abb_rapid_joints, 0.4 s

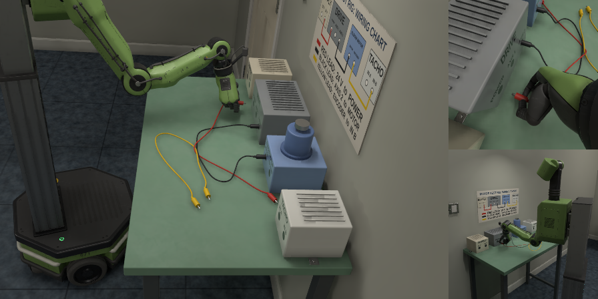R joints 24 15 89 -100 115, 579 -296 34, 48 32 -82, -28 -83 -48, 2, tips 18 34 106, 18 57 108, 7 45 63, -10 43 56. Torso joints 721. Base. Camera -40 -1515 857, 35 72 -60, 92 -37 9
MoveAbsJ [24.0,14.6,89.0,-99.9,115.4], vmax, fine, tool0;
g_MoveTo 1.8;
Set_thumb [18.3,33.8,106.3];
Set_index [18.4,56.5,108.0];
Set_middle [6.8,44.6,62.7];
Set_ring [-9.8,43.1,55.7];
Set_torso [720.8];
Set_base [0.0,0.0,0.0];

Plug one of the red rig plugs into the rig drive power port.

MoveAbsJ [24.1,14.5,88.9,-99.9,115.4], vmax, fine, tool0;
g_MoveTo 0.1;
Set_thumb [21.1,40.1,103.0];
Set_index [20.3,50.2,103.8];
Set_middle [6.8,44.8,63.2];
Set_ring [-9.8,43.0,56.2];
